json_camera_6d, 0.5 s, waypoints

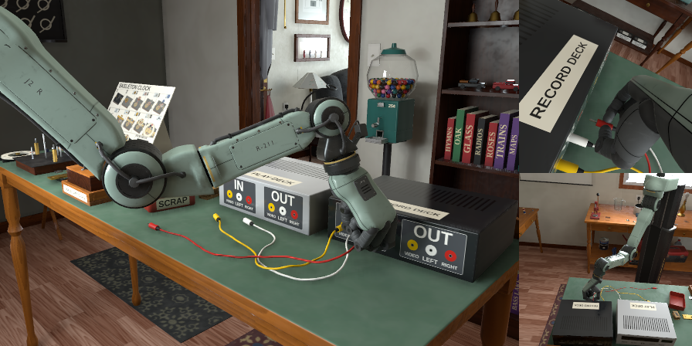R 199 137 909, -5 78 62, 64 51 -58, 0, tips 22 42 128, 25 66 130, 8 54 76, -13 52 68. Base. Camera 405, -1 -97 -26
{"arm": {"position": [0.199, 0.137, 0.909], "rotation": [0.769, -0.367, 0.524, 0.637, 0.509, -0.579], "gripper": 0.000, "thumb": [0.022, 0.042, 0.128], "index": [0.025, 0.066, 0.130], "middle": [0.008, 0.054, 0.076], "ring": [-0.013, 0.052, 0.068]}, "base": [0.000, 0.000, 0.000]}

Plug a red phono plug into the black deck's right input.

{"arm": {"position": [0.204, 0.140, 0.914], "rotation": [0.770, -0.369, 0.521, 0.636, 0.508, -0.580], "gripper": 0.000, "thumb": [0.023, 0.052, 0.124], "index": [0.026, 0.057, 0.126], "middle": [0.008, 0.054, 0.076], "ring": [-0.013, 0.051, 0.068]}, "base": [0.000, 0.000, 0.000]}
